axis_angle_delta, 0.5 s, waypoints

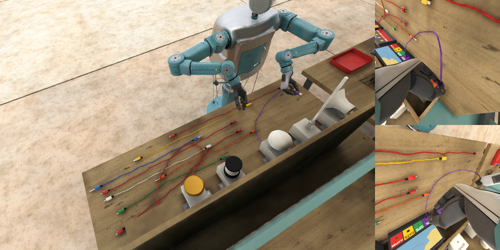R 478 -337 172, 79 -35 -50, -1 81 -58, 13, tips 15 27 125, 15 67 125, 6 43 74. L 518 30 132, 63 56 -53, -29 81 51, 2, tips 15 -35 124, 16 -59 125, 7 -45 63. Base. Camera 972 -865 995, -54 22 -81, 47 88 -7

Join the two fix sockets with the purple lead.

right position: 0.1 -0.1 0.0; gripper: 1.3; thumb: 0.0 0.0 0.0; index: 0.0 0.0 0.0; middle: 0.0 0.0 0.0
left position: 0.0 0.0 0.0; gripper: 0.0; thumb: 0.1 -1.4 -0.5; index: 0.2 1.4 -0.5; middle: 0.0 0.0 0.0
base: 0.0 -5.0 0.0
